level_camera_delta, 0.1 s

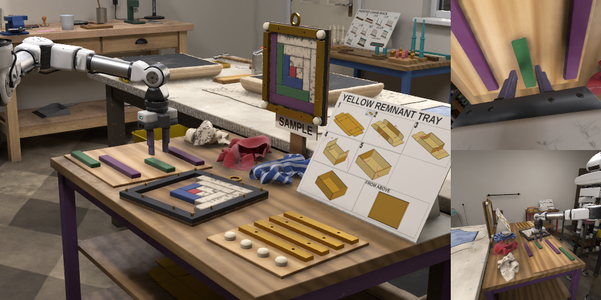R -197 580 1996, 1 100 0, 80 0 60, 38. Base. Camera 642, 0 28 96, 100 0 0

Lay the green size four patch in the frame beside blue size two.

R501512496501500500500
